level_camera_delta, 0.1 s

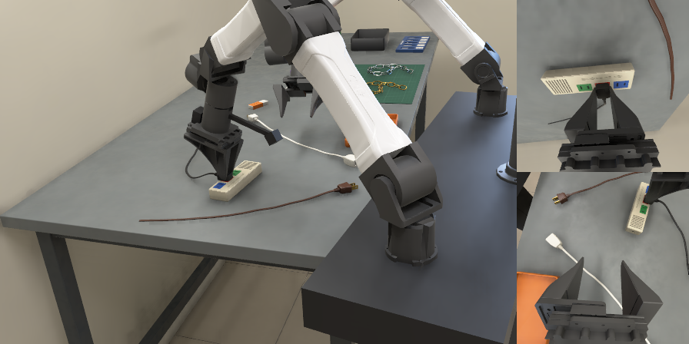R 51 417 1204, -14 81 -57, -97 1 25, 66. L -106 478 1040, -27 95 14, -47 0 -88, 23. Camera 518, -4 42 91, 100 9 0

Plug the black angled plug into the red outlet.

R500500500500500500499 L495500497500502500490
